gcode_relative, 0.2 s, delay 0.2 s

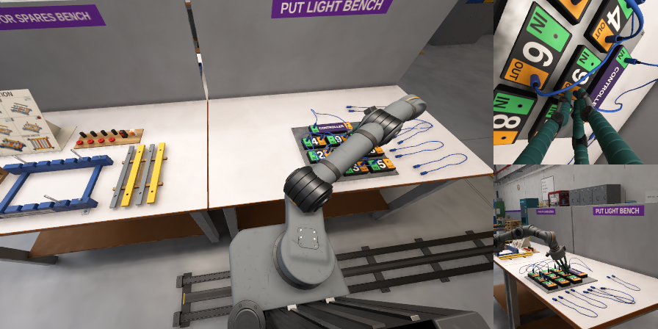R 582 -459 53, 44 11 -89, 22 95 23, 16. Base. Head -8 55. Camera 9 160 714, 57 -8 -82, -14 -99 0

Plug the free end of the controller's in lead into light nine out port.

G91 G1 X0.0 Y-0.3 Z7.6 A0.0 B0.1 C-0.2 S29.0
